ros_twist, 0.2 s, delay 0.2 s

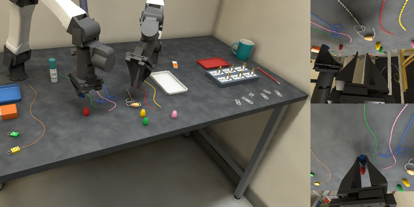R 306 -116 50, -2 -2 -100, -17 98 -2, 19. L 364 72 82, 40 -52 -76, 79 61 0, 23. Camera 1101 -306 582, -69 44 -57, 46 88 12

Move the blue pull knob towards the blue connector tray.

right_twist: {linear: {x: -0.039, y: -0.138, z: -0.003}, angular: {x: -0.06, y: 0.05, z: 2.08}}
right_gripper: {position: 0.018}
left_twist: {linear: {x: 0.000, y: 0.000, z: 0.000}, angular: {x: 0.00, y: 0.00, z: 0.00}}
left_gripper: {position: 0.023}
